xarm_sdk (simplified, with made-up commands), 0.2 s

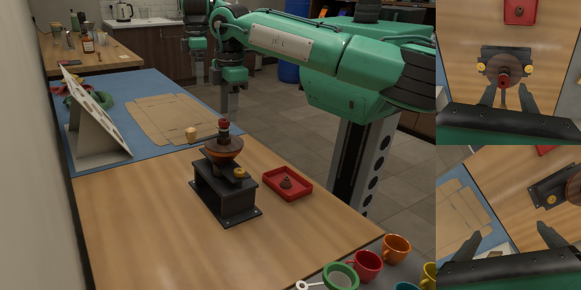R 546 -213 299, 0 1 -100, 39 92 1, 110. L 600 27 276, 1 0 -100, 21 98 0, 42. Base. Camera 1009 592 568, -49 -73 -48, -83 55 1
right.set_servo_cartesian([545.9, -212.8, 299.5, 179.6, -0.4, 156.9])
right.set_gripper_position(849)
left.set_servo_cartesian([600.1, 27.0, 275.8, -179.8, 0.3, 167.6])
left.set_gripper_position(323)
base.move(0.0, 0.0, 0.0)

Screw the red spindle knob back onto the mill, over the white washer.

right.set_servo_cartesian([545.7, -212.2, 299.7, 179.7, -0.4, 156.9])
left.set_servo_cartesian([587.9, 77.3, 298.1, -179.8, 0.3, 167.7])
left.set_gripper_position(632)
base.move(-0.1, -0.2, 0.0)
